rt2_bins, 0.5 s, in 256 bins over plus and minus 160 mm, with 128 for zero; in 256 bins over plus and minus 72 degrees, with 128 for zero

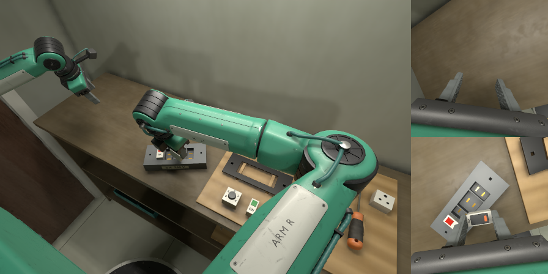R 502 4 102, 22 0 -98, -18 -98 -4, 44. L 557 408 146, 33 10 -94, -55 -79 -28, 61. Base. Camera 195 -291 635, 56 34 -76, 48 -88 -4

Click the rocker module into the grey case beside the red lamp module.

0 134 163 122 127 125 57 174 128 128 128 128 128 128 114 128 128 128
